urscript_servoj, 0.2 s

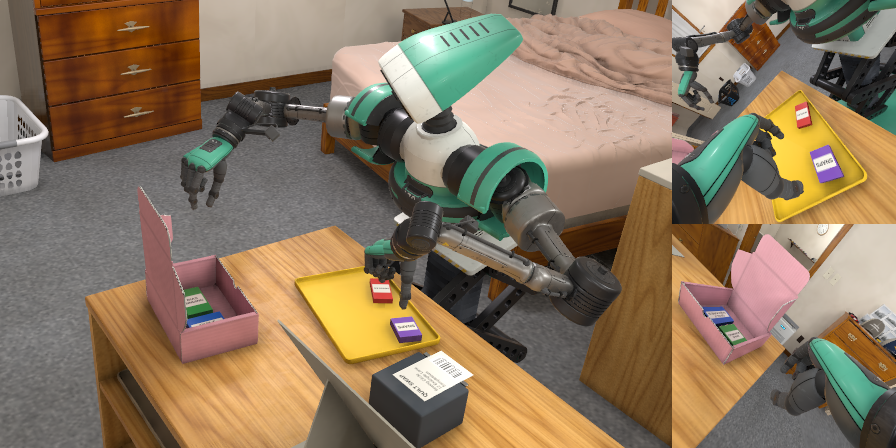R joints 90 62 -57 118 63 -67 37, 588 -173 954, 22 10 -97, 93 29 24, 17, tips 15 24 125, 15 69 125, 6 43 74, -10 41 66, -21 39 60. L joints 67 73 -31 114 123 -96 -58, 407 248 925, 0 0 -100, 21 98 0, 49, tips 15 -3 124, 15 -90 125, 6 -43 74, -10 -40 66, -21 -39 60. Torso joints 132. Base. Camera 1216 1119 1717, -53 -69 -49, -82 57 7
servoj([1.5656, 1.0824, -0.9884, 2.0534, 1.1013, -1.1758, 0.6489]) # right
rq_move(210) # right
set_thumb([0.015, 0.024, 0.125]) # right
set_index([0.015, 0.069, 0.125]) # right
set_middle([0.006, 0.043, 0.074]) # right
set_ring([-0.010, 0.041, 0.066]) # right
set_little([-0.021, 0.039, 0.060]) # right
servoj([1.1728, 1.2825, -0.5461, 1.9977, 2.1408, -1.6732, -1.0136]) # left
rq_move(126) # left
set_thumb([0.015, -0.003, 0.124]) # left
set_index([0.015, -0.090, 0.125]) # left
set_middle([0.006, -0.043, 0.074]) # left
set_ring([-0.010, -0.040, 0.066]) # left
set_little([-0.021, -0.039, 0.060]) # left
set_torso([0.132])
set_base([0.000, 0.000, 0.0000])

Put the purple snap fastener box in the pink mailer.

servoj([1.5660, 1.0818, -0.9891, 2.0535, 1.0997, -1.1771, 0.6489]) # right
rq_move(209) # right
set_thumb([0.015, 0.024, 0.124]) # right
set_middle([0.006, 0.043, 0.075]) # right
set_ring([-0.010, 0.040, 0.066]) # right
servoj([1.1180, 1.3626, -0.5147, 2.0266, 2.2260, -1.7358, -1.1705]) # left
rq_move(125) # left
set_base([0.000, 0.000, 0.0001])
